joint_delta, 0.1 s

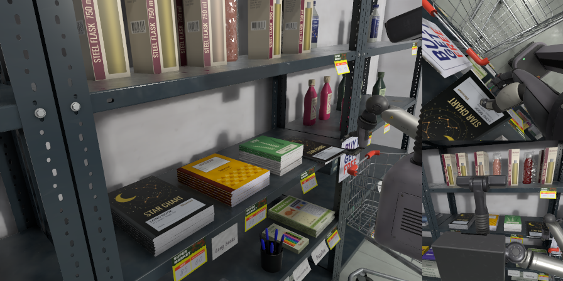R joints 136 108 74 127 87 102 21, 369 -388 45, 85 -5 -53, -53 1 -85, 26, tips 12 20 105, 18 59 105, 3 59 105, -10 59 102. Torso joints 594. Base. Camera -46 730 459, 68 -65 -32, -70 -71 -5

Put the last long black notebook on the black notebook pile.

R483537473519473466498499t500500500m500500499r500500500 B500500500
